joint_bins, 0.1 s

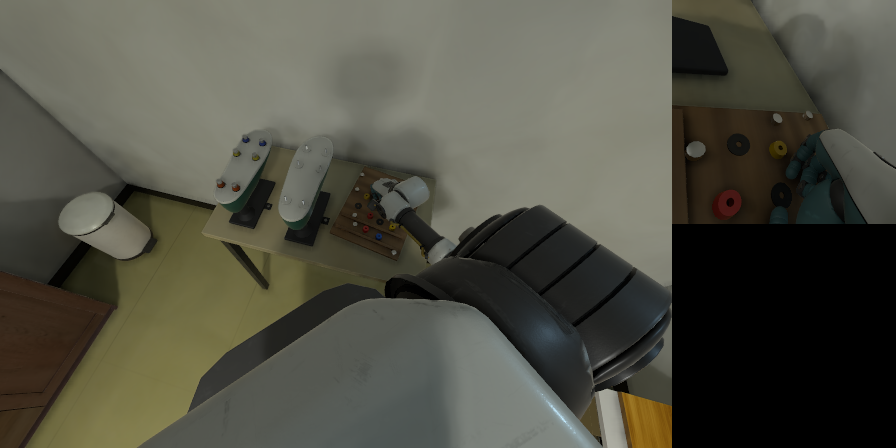R joints -8 27 82 21 -39 11, 389 -434 7, 0 0 -100, 98 -19 0, 17, tips 17 24 106, 17 69 107, 6 43 74, -10 40 66, -22 39 60. Torso joints 441. Base. Head -33 61. Camera 44 -40 786, 40 -26 -88, -54 -84 0

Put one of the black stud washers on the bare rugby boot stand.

128 128 129 128 128 128 28 128 128 128 128 128 128 128 128 128 128 128 128 128 128 128 128 128 128 128 128 128
